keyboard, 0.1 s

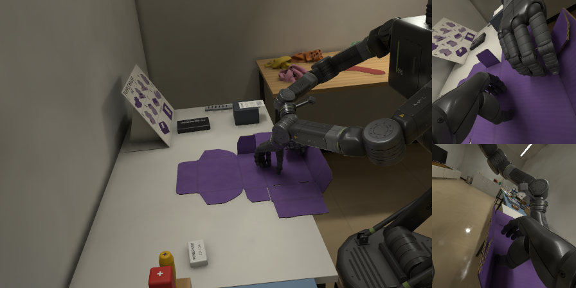R 245 699 1282, 13 89 -45, -11 -43 -89, 49, tips 13 15 124, 21 79 125, 4 80 125, -13 80 121, -28 82 109. L 134 728 1215, -1 100 0, 46 1 -89, 49, tips 15 -15 125, 21 -79 126, 4 -80 126, -12 -80 122, -27 -82 109. Base. Camera 1546, -4 45 89, 100 10 0

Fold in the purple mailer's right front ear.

R> a13 r5 w8 e2 j2 x1 thumb 1 0 1 L> x15
